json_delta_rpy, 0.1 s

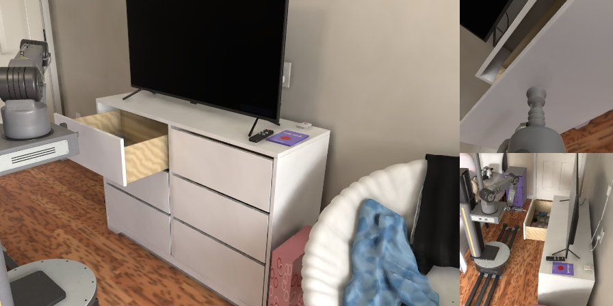R 376 265 169, 99 4 -13, -3 -84 -55, 40. Camera -475 -1344 747, 72 60 -36, 65 -76 3

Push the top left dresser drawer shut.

{"arm": {"position": {"x": 6.7, "y": -4.2, "z": -12.6}, "rotation": {"roll": 0.0, "pitch": -2.0, "yaw": -0.9}}}
